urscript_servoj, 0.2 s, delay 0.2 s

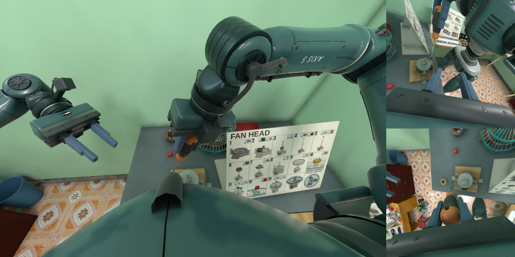R joints 103 34 -81 133 -76 76 -90, 280 -20 1119, 4 32 -95, 20 -93 -31, 33. L joints 62 65 -59 110 143 -93 -65, 308 181 1107, -55 -68 -48, -83 50 24, 42. Torso joints 445. Base. Head -8 48. Camera 107 -11 1372, 66 -9 -74, -14 -99 0
servoj([1.8049, 0.5858, -1.4086, 2.3195, -1.3283, 1.3299, -1.5701]) # right
rq_move(180) # right
servoj([1.0899, 1.1308, -1.0255, 1.9117, 2.4901, -1.6184, -1.1331]) # left
rq_move(157) # left
set_torso([0.445])
set_base([0.000, 0.000, 0.0000])
set_head([-0.1413, 0.8361])

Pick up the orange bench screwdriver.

servoj([1.9109, 0.5780, -1.4731, 2.2714, -1.2240, 1.4135, -1.0523]) # right
rq_move(255) # right
servoj([1.0887, 1.1312, -1.0259, 1.9116, 2.4894, -1.6181, -1.1347]) # left
set_base([0.000, 0.000, -0.0001])
